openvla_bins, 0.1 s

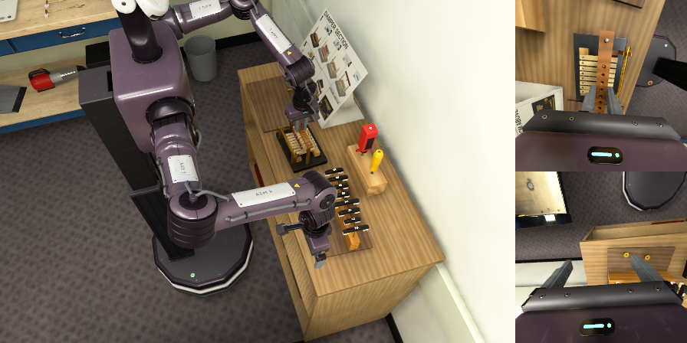R 151 209 1073, 4 55 84, -26 -80 54, 110. L 159 -164 1404, 4 55 83, -95 29 -15, 19. Base. Camera 1229, -4 -55 -83

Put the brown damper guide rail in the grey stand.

128 128 128 128 128 128 255 128 128 128 128 128 128 77 128 128 128
